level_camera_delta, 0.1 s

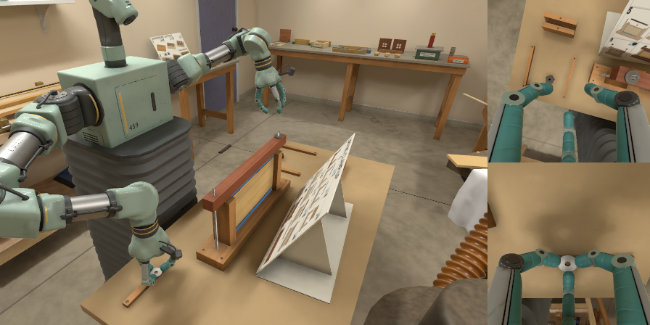R -229 640 534, 0 100 0, -87 0 -49, 23, tips 0 -22 132, 16 9 133, -16 9 133. L 118 383 1070, 31 95 -5, 24 -13 -96, 57, tips 0 36 147, 32 -18 147, -31 -18 147. Base. Camera 651, 0 50 87, 100 0 0

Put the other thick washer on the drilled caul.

R500499500500500500485t500502498i496497497m504498497 L500500500500500500499t500500500i500499501m499500500 B500500500
